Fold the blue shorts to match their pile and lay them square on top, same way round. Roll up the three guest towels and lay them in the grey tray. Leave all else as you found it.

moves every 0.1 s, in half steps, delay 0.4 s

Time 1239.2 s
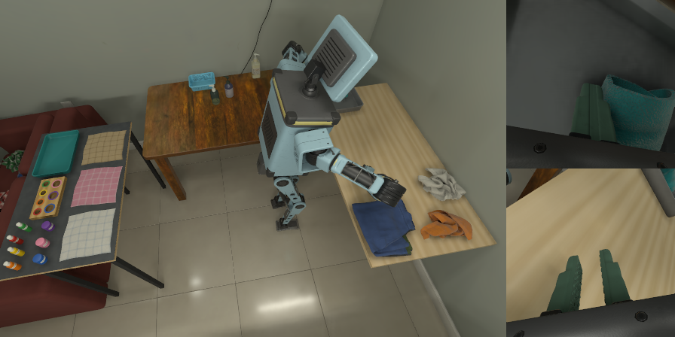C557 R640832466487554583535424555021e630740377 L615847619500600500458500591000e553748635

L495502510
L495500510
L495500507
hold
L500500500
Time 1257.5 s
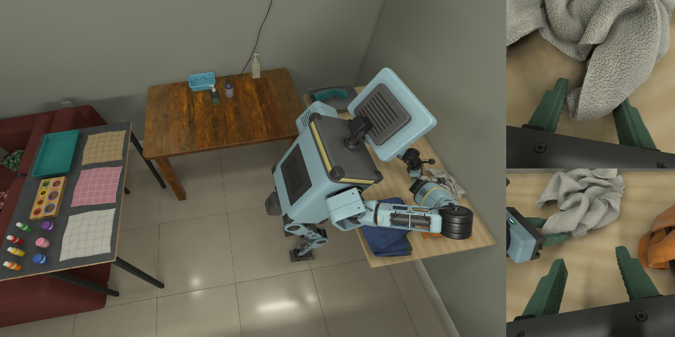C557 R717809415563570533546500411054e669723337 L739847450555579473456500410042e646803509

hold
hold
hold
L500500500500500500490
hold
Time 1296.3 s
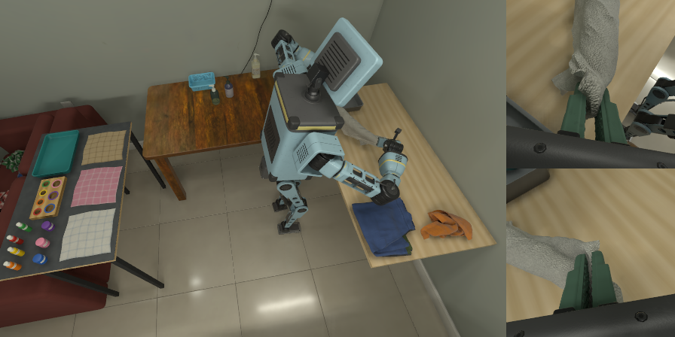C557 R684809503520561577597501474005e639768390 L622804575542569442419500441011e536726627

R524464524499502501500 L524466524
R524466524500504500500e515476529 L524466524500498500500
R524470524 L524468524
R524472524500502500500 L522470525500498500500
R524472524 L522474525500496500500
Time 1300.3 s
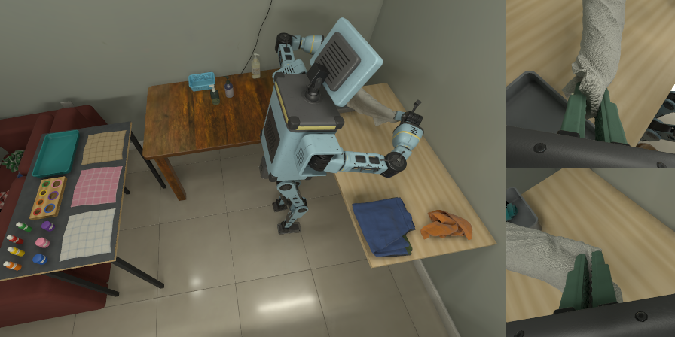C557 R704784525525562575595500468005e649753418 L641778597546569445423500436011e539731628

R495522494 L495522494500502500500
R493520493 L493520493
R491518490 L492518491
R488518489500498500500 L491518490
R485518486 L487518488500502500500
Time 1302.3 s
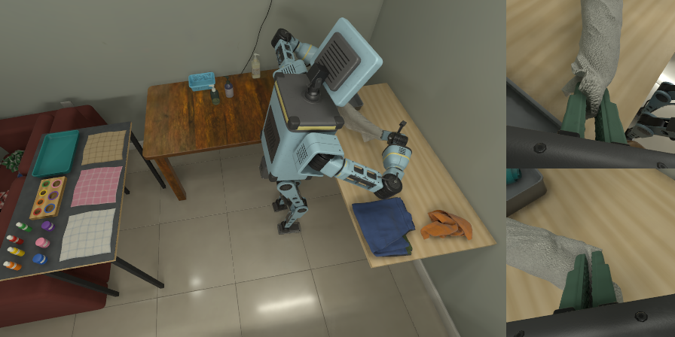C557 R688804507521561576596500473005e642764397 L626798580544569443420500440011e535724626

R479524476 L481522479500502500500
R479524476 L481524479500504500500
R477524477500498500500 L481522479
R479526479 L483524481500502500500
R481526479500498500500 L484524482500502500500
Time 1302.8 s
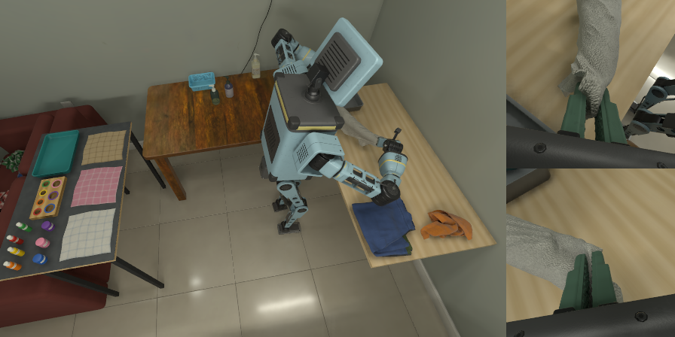C557 R681811500520561576597500475005e638767388 L620805574542570442419500442011e536724626

R483528481500498500500 L484526482500504500500
R483526481501498499500 L484524482
R481528482 L484526482500502500500
R484528482500498500500 L485526484500502500500
R484528482500496500500 L485526486500504500500
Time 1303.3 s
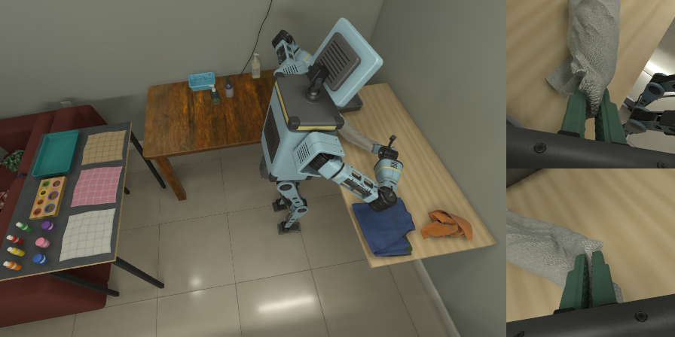C557 R676817494519561577597500476005e635769383 L616811569540570441417500444011e537726627

R485528484 L487524488
R485528484500498500500 L487526485500502500500
R487528485 L487524485500502500500
R488526487501498499500 L488524487
R488526487 L489524488500502500500
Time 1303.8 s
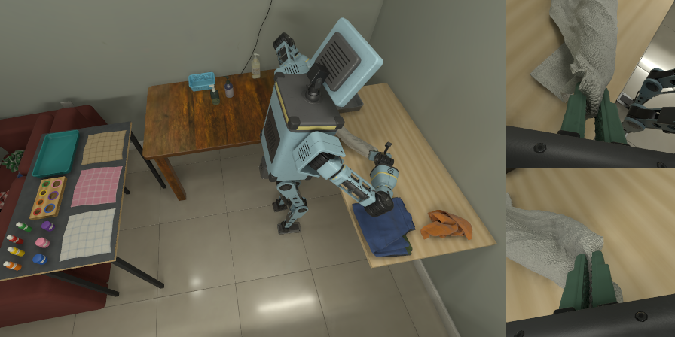C557 R671826489518561578597500478005e630773378 L611819564538570439415500447011e539731628

R488526487 L491524487
R489526488501498501500 L492524488
R491524490 L491522490500502500500
R491522490 L491522490
R491522490 L492522491
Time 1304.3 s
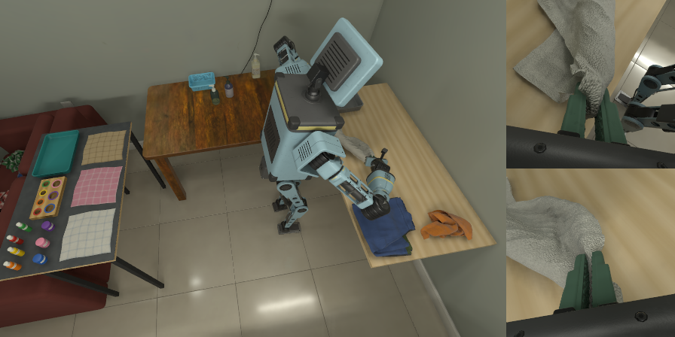C557 R668833485517560578598500479005e627775376 L608826560537570439415500448011e540737628

R492522491501498499500 L492520491
R492522491 L492520491
R493520493e499502499 L494520490500502500500
R493518495 L495518491
R496510496 L497510497
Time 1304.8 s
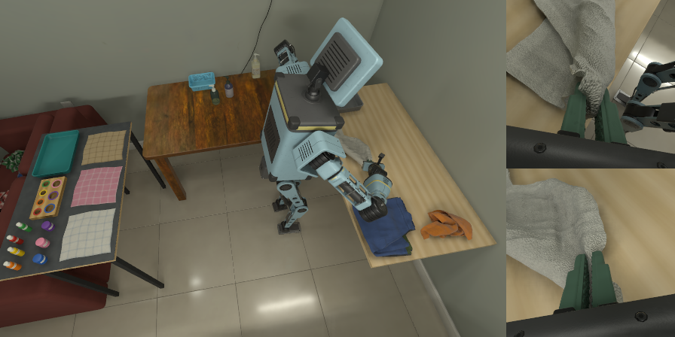C557 R665839483516559579598500480005e625777375 L606831557537569438414500449011e540742628

R499502499
hold
hold
hold
hold
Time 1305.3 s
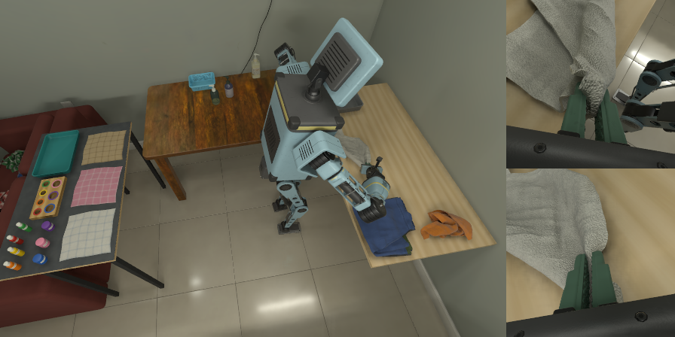C557 R664843481516559579598500480005e624778374 L605835556536569438414500449011e541746628

L503506500
L506514500
L508518501
L508518503
L508518503
L507514502
L504508502
hold
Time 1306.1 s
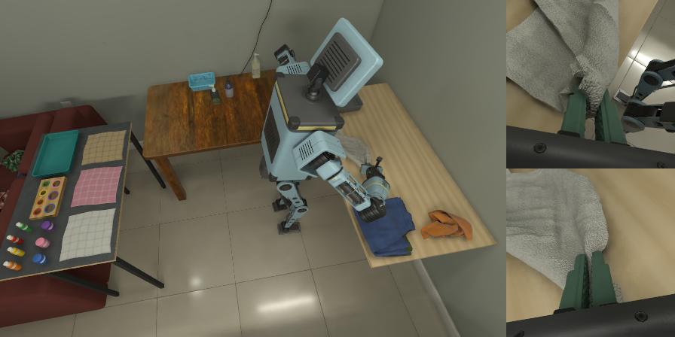C557 R664843481516559579598500480005e624778374 L606838556536569438414500449011e541749627

L500500500
hold
hold
L500500500501500499534
hold
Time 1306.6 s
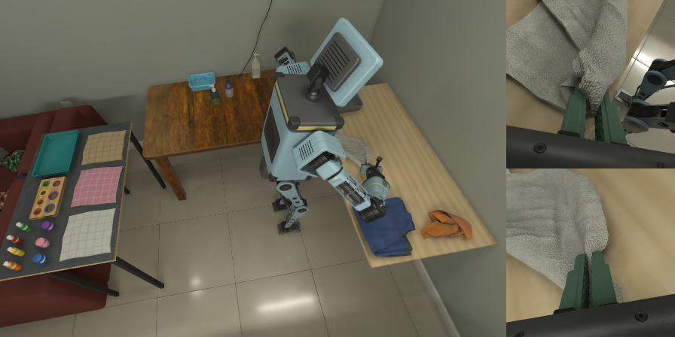C557 R664843481516559579598500480005e624778374 L607841556536569438414500449011e541753627

L500500500500500500500
hold
hold
hold
hold
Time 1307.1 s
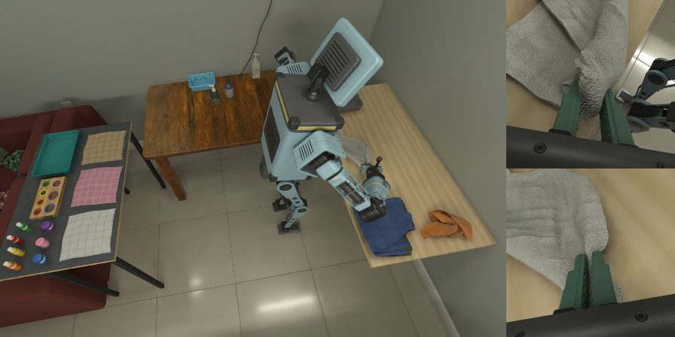C557 R664843481516559579598500480005e624778374 L607841556537570438414501449027e541752627

hold
hold
hold
hold
L495494507
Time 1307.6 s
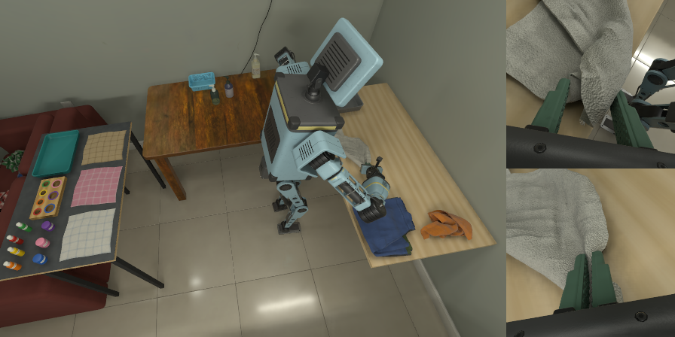C557 R664843481516559579598500480005e624778374 L607841556537570438414500449045e541753627

L491488514500500500503
L488482516
L488480516500500500506
L491478514
L494476508500500500503
L498472504497502500500
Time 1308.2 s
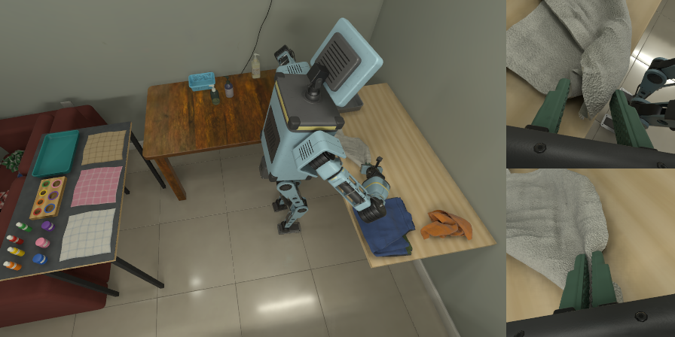C557 R664843481516559579598500480005e624778374 L606839558537570438414500449048e541750627

L504470502497504500503
L506470500499506499500
L508470501
L511472501500504500500
L513474502500504500504
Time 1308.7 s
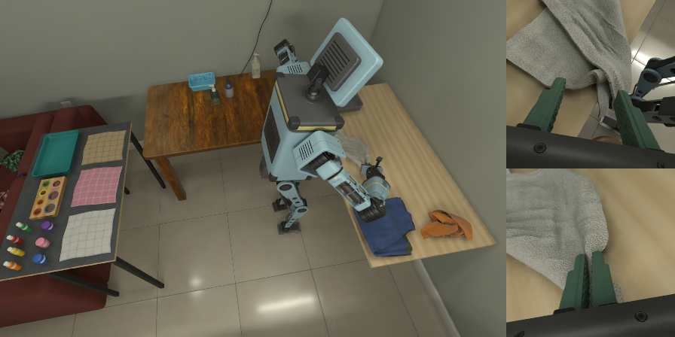C557 R664843481516559579598500480005e624778374 L604832561536569437413500450057e540741628

L515476502497504500500
L514480501497504500500
L508488501500502500500
hold
hold
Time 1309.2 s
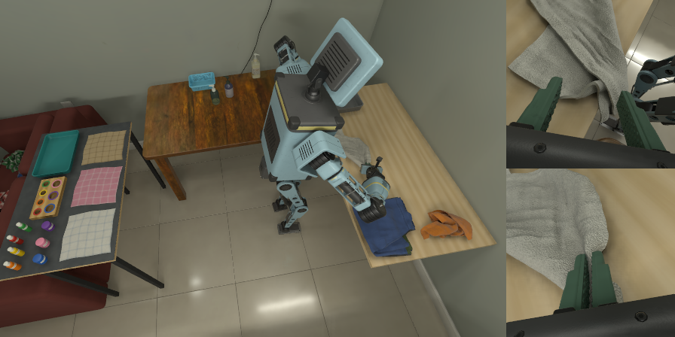C557 R664843481516559579598500480005e624778374 L607824561534569436411500454061e540735628

hold
L510498494500504500500
L523494487500506500500
L529494485499506499500
L531494484497508500500
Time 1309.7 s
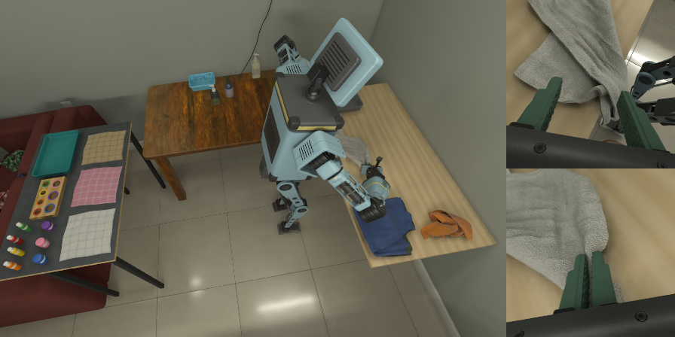C557 R664843481516559579598500480005e624778374 L608822561533568435411500455061e540735628

L532492482497508500500
L534494481500508500503
L537494478500510500500
L538494477499510499500
L540494476499510499500e530552489
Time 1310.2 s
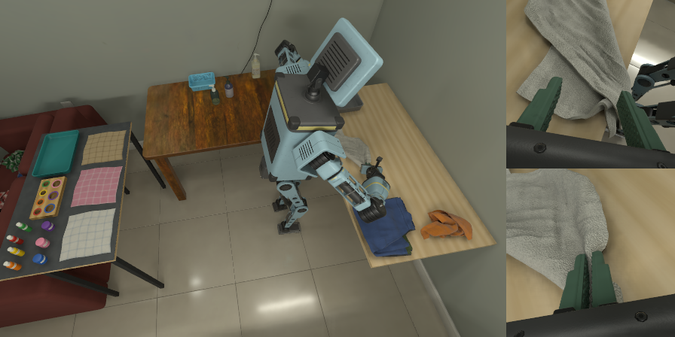C557 R664843481516559579598500480005e624778374 L615821558529567432408500461061e542742628

L540496476497510500500e536550487
L541496474497510500500
L541500474497512500500
L543498473499512499500
L541498471499512499503
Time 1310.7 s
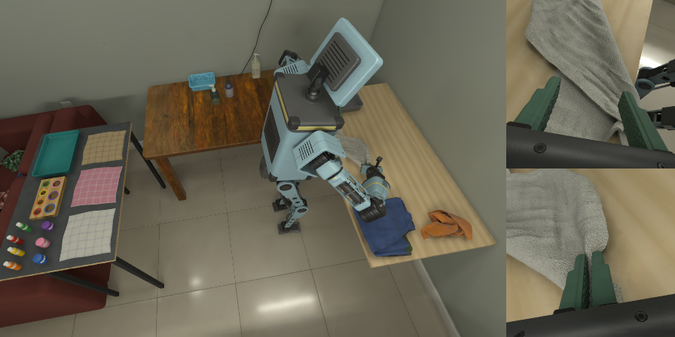C557 R664843481516559579598500480005e624778374 L625819551523566429405500470064e547757626

L541500471499512499500
L541500471499512499500
L541500471499510501500
L541502471499510501500
L540508470499510499500
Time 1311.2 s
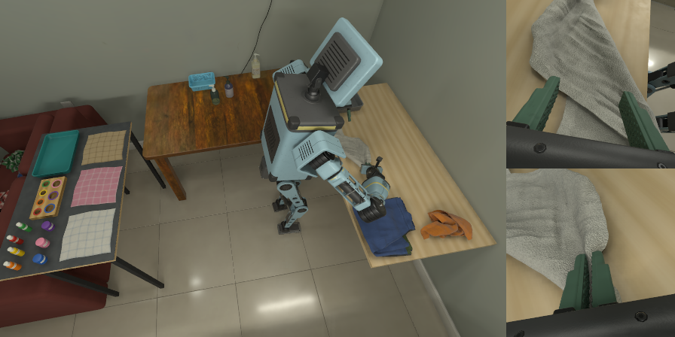C557 R664843481516559579598500480005e624778374 L638818543514565425402500482067e562773619

L539512471499510499500
L537514473500508500500
L537514473500508500500
L534518472499510501500
L534520472497508500500
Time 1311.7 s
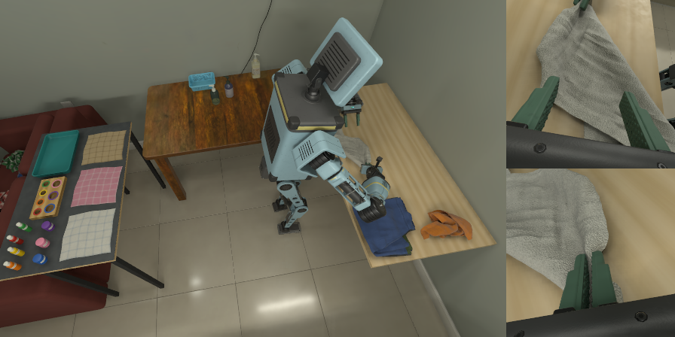C557 R664843481516559579598500480005e624778374 L648820536507563423400500491067e574780612

L533522474499508499500
L530522476500508500500
L528522478500506500500
L527522479500506500500
L527522479500506500500
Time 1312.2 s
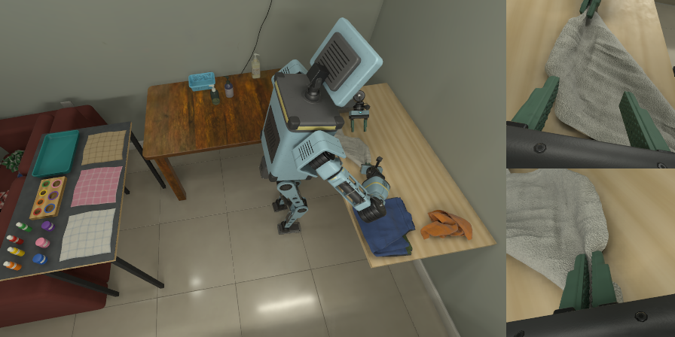C557 R664843481516559579598500480005e624778374 L658824528500562422400500499067e586785602

L525520480499506499500
L521520481499506499500
L518516484500506500500
L510510491
hold
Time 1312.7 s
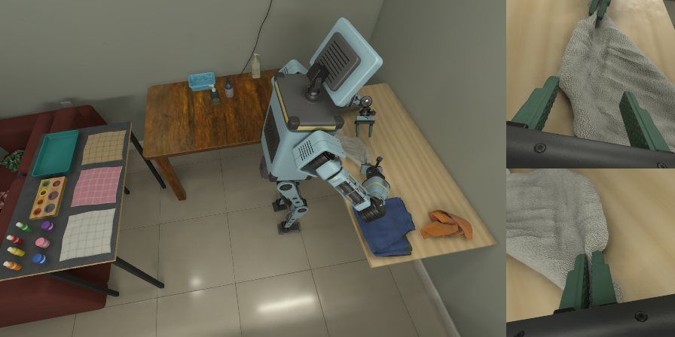C557 R664843481516559579598500480005e624778374 L667831522494562421400500507067e598787590

hold
hold
L499510499
L497520497
L496526496
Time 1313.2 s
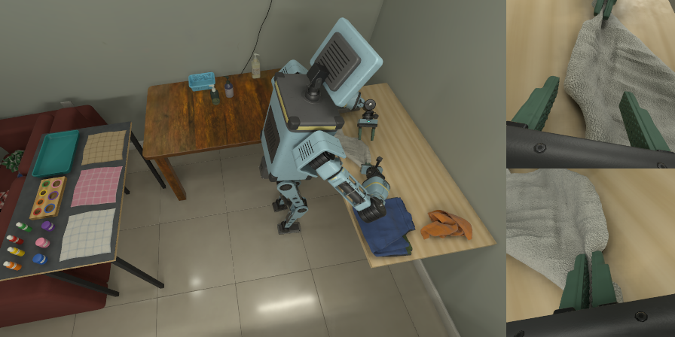C557 R664843481516559579598500480005e624778374 L669833520492561422400500510067e601788586

L496528496
L496532496
L496532496501498499500
L498528494
L496522496
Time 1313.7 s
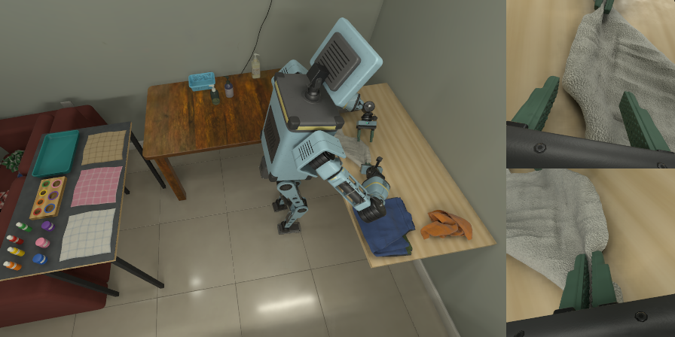C557 R664843481516559579598500480005e624778374 L668838519492561421400500510067e601789585

L499512499
hold
hold
hold
L500500500
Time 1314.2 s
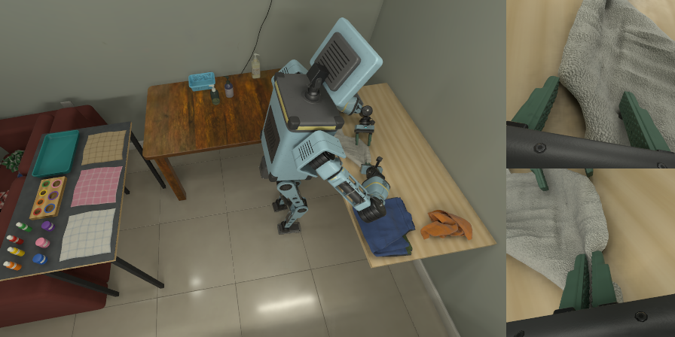C557 R664843481516559579598500480005e624778374 L667845518493562422400500509067e600792582

L500502500
L500504500
L500506500
L500506500
L500504500
L500504500
L500504500
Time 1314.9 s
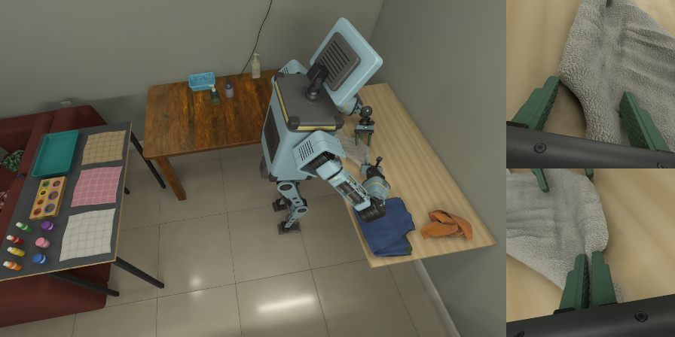C557 R664843481516559579598500480005e624778374 L668846518493562422400500509067e600792582

L500504500500500500494
hold
L500504500
hold
L500504500501500499495
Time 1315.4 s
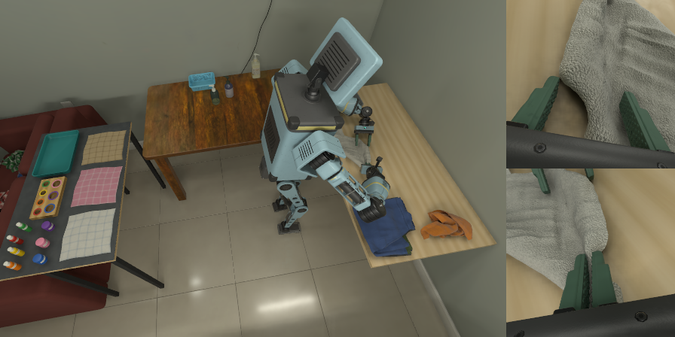C557 R664843481516559579598500480005e624778374 L668847518493562422400500509067e600792581

hold
L500506500500500500494
hold
L503504500
hold
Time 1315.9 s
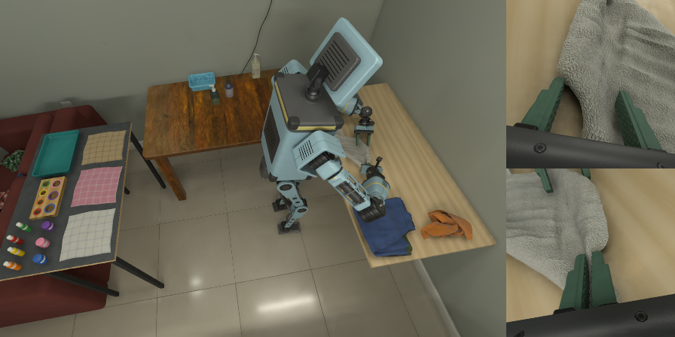C557 R664843481516559579598500480005e624778374 L667847518493562422400500509056e600792581

L500504500501500499494
hold
hold
hold
L500504500501500499494
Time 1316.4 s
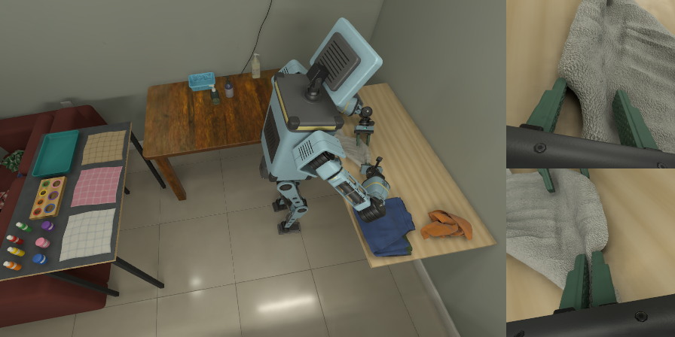C557 R664843481516559579598500480005e624778374 L668847518492561421400499509045e600792581

hold
hold
hold
L500506500501500499495
hold
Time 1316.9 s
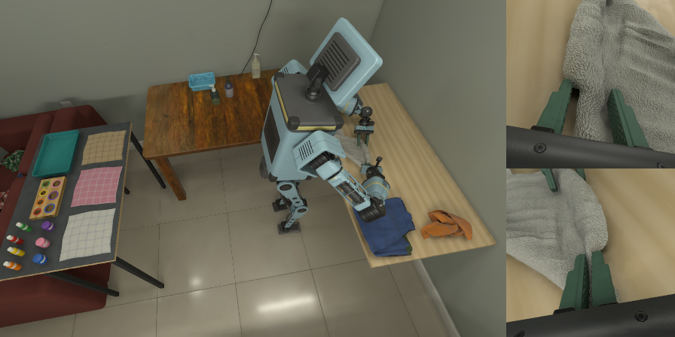C557 R664843481516559579598500480005e624778374 L667847518492561422400500509039e600792581

L501504501500500500494
hold
L503506500501498499494
hold
L500504500501500499494
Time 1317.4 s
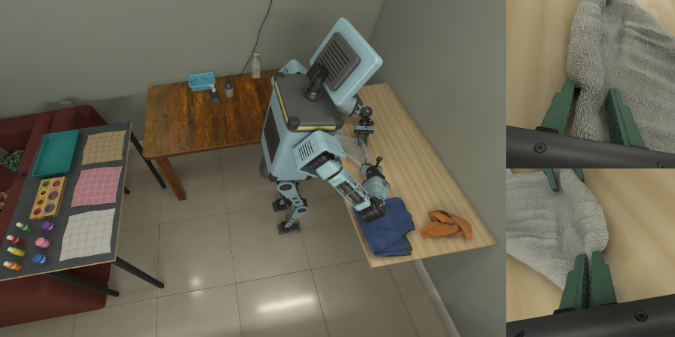C557 R664843481516559579598500480005e624778374 L667847518492562422400500509029e600792581

hold
L500504500501500499491
L500504500500500500491
L500506500500500500495
L500506500501500499495
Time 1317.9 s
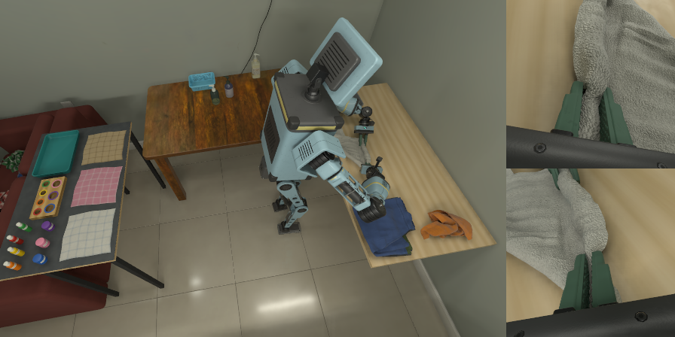C557 R664843481516559579598500480005e624778374 L667847518493561421400500509018e600792581

L500504500
hold
hold
L501506501
hold
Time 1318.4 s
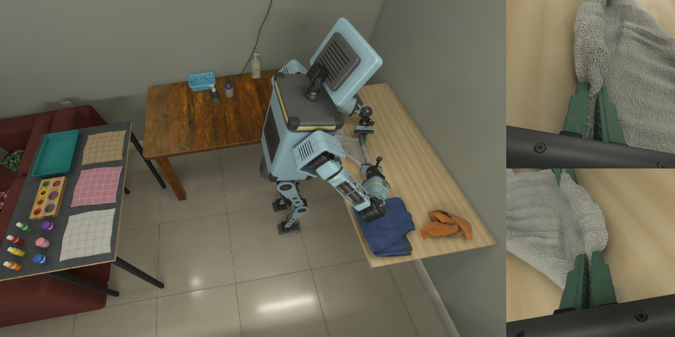C557 R664843481516559579598500480005e624778374 L667847518493561421400500509008e600792581

hold
R500492500500496500500 L500494500500500500500
R500484500500494500500 L500482500
R501480501500494500500 L501474501
R499480501500494500500 L500472503497500500500
R497478500500492500500 L499470501
R497476500500492500500 L497468500
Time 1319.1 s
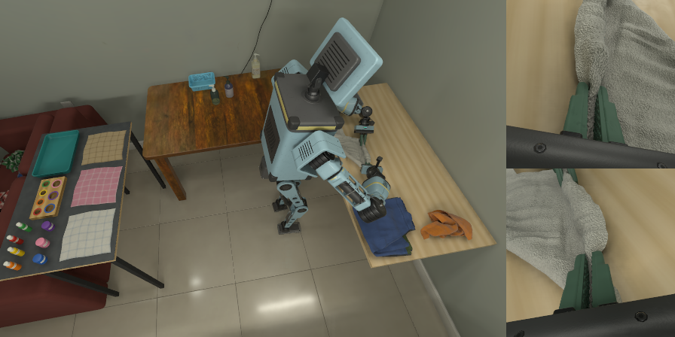C557 R664842481515559580598500482005e624777374 L667846518493561421400500509008e600792581

R499474501500492500500 L499466501497500500500
R499474501500492500500 L497468503
R499472501503494500500 L497464503497498500500
R499468501503496500500 L499462501496498501500
R499466501503496500500 L497462503496498501500
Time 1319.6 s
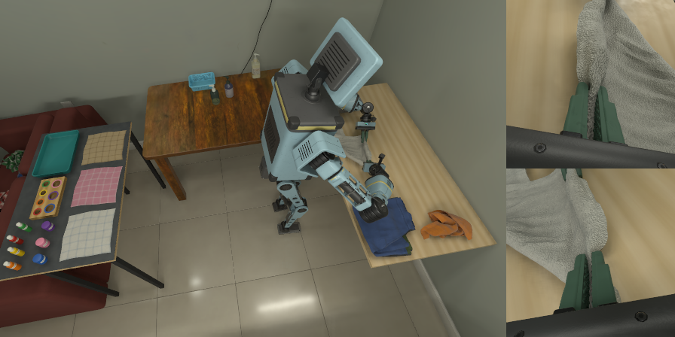C557 R664836481510559580599500488005e624775373 L667837518493560421400500509008e599790585

R499464501504496499500 L496460501494498500500
R497462503506494500500 L494460502494496500500
R497460503506494500500 L493460504494496500500
R498456504506496500500 L491458505494496500500
R497456505506496500500 L490458504493496501500
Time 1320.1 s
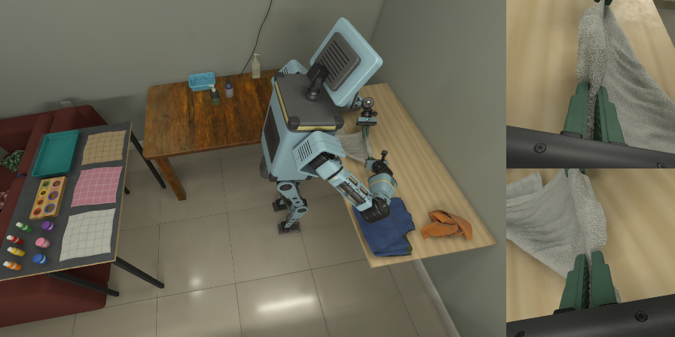C557 R663827481506557582600500493005e625772371 L666827519494557418400500508008e598788589

R496454504506496500500 L490456504493496501500
R496454504506496500500 L491456505494496500500
R498452504506494500500 L491454505494496500500
R497452503506494500500 L491454502493496501500
R497450503507496499500e505482493 L493454504493496501500
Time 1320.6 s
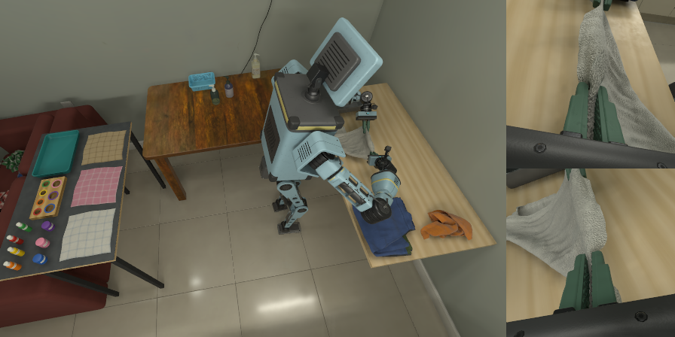C557 R663815482503552585600500497005e625770369 L664815520497553415400500504008e595786595

R498450504507496499500 L493452504494496500500
R498452504507494499500 L496450504493496501500
R498450504508496501500 L497448503492496499500
R500452503508496501500 L496452504492496499500
R500450503508496501500 L496450504492496499500
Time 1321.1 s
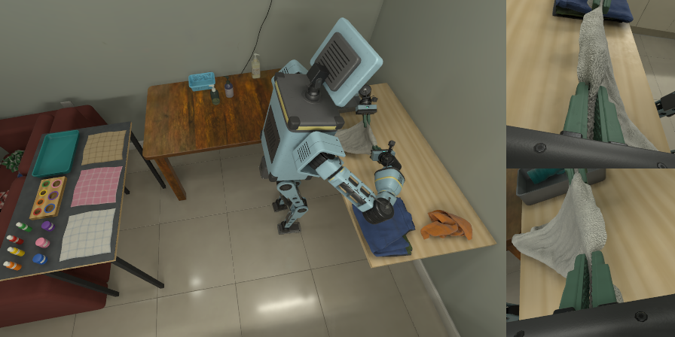C557 R662802483499547588600500501005e625766367 L662803521500548412400500500008e592784600

R501448504508496501500 L497450503492496499500
R501450504508496501500 L497450503489496499500
R501452504508496501500 L496450504489496499500
R501450504508496501500 L497450505492496499500
R501452504508496501500 L498450504492496499500
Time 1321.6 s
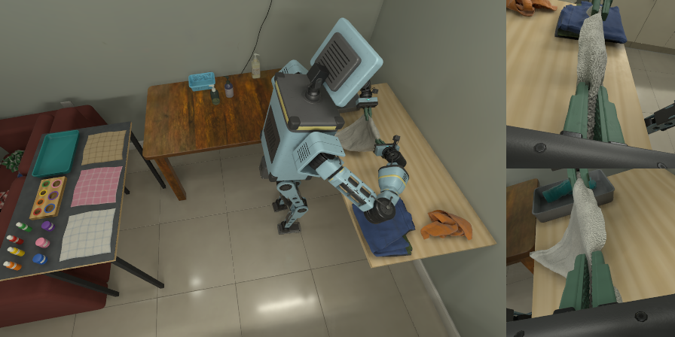C557 R662788484496541591600500504005e626763367 L660789522503541409400500496008e590781603

R503452503510496502500 L500452503492496499500
R503452503508496501500 L500452503492496499500
R503454503508496501500 L499452501492496499500
R503452503508496501500 L500454503492496499500
R503454503508496501500 L500456503492496499500
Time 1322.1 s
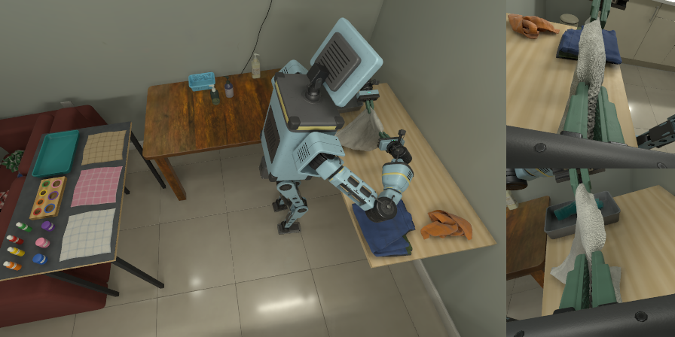C557 R662774485493533594600500508005e627762367 L660775523507533406400500493008e589779606

R504456502508498501500 L500456503492498499500
R504458502508498501500e505488503 L501456501493498498500
R504458502507498502500 L501458501493498498500
R503458503506498500500 L503458503492496499500
R503462503506498500500 L503462503493496501500
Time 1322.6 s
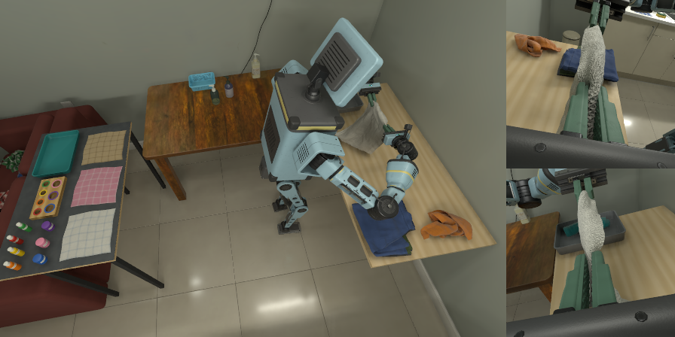C557 R663761486489526596599500511005e628760368 L659762524510526404401500489008e589776607

R504462502507498502500 L501460501494498500500
R504462502507496502500 L501462501493498498500
R504464502506498500500 L503464503493498498500
R504466502506498500500 L503466503494498500500
R504468502506498500500 L503468503494498500500
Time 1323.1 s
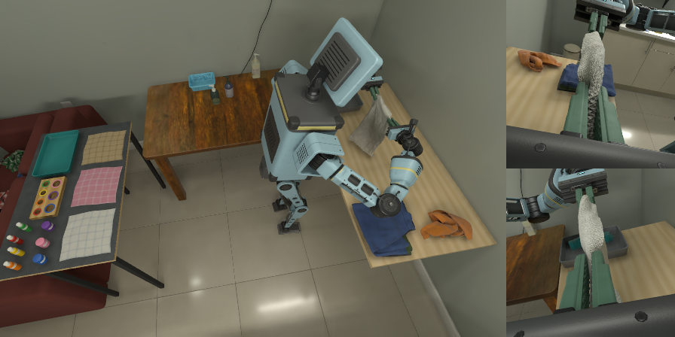C557 R664750487488519597599500512005e630758370 L660751524512520403401500487008e590774607

R506470500506498500500 L503470503494498500500
R503470500506498500500 L501470501494498500500
R503470500506498500500 L501470501494498500500
R503474500506498500500 L501474501496498498500
R503486500 L501484501
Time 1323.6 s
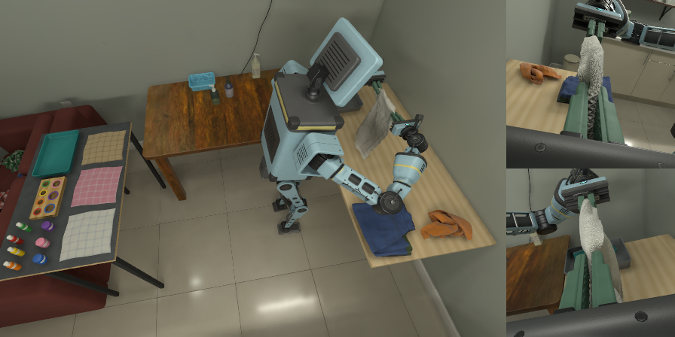C557 R666741487486514598599500515005e632756372 L660741525514514402401500486008e592772607

hold
L501500501
hold
hold
hold
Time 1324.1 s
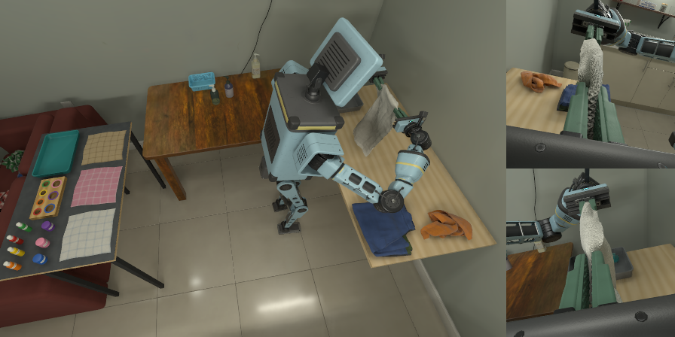C557 R667735487484510598599500516005e634756374 L661735525515511402401500485008e594770607

hold
hold
hold
hold
hold
